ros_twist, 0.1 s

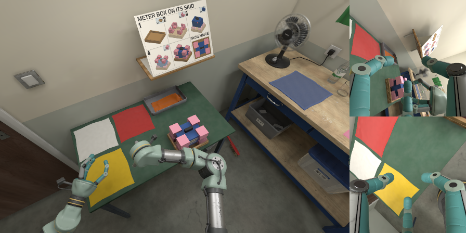R 590 -205 220, 43 0 -90, -90 1 -43, 59, tips 0 -38 146, 32 19 147, -32 19 147. L 634 -16 283, 75 -66 3, 8 14 99, 60, tips 0 38 147, 33 -19 147, -32 -19 147. Base. Camera 222 -186 993, 51 -29 -81, -49 -87 0

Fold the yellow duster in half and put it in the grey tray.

right_twist: {linear: {x: 0.000, y: 0.000, z: 0.000}, angular: {x: 0.00, y: 0.00, z: 0.00}}
right_gripper: {position: 0.059}
right_thumb: {thumb_x: 0.000, thumb_y: 0.000, thumb_z: 0.000}
right_index: {index_x: 0.000, index_y: 0.000, index_z: 0.000}
right_middle: {middle_x: 0.000, middle_y: 0.000, middle_z: 0.000}
left_twist: {linear: {x: 0.087, y: 0.044, z: -0.035}, angular: {x: -0.02, y: 0.40, z: 0.63}}
left_gripper: {position: 0.059}
left_thumb: {thumb_x: 0.000, thumb_y: 0.000, thumb_z: 0.000}
left_index: {index_x: 0.000, index_y: 0.000, index_z: 0.000}
left_middle: {middle_x: 0.000, middle_y: 0.000, middle_z: 0.000}
cmd_vel: {linear: {x: 0.000, y: 0.000}, angular: {z: 0.00}}
